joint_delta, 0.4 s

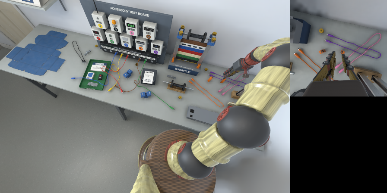R joints 37 30 32 67 10 42 -45, 624 -408 123, 19 1 -98, 1 -100 0, 22. Torso joints 190. Base. Camera 39 190 910, 43 2 -90, 5 -100 0

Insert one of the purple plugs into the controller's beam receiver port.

R490531486465521534376500 B500500500
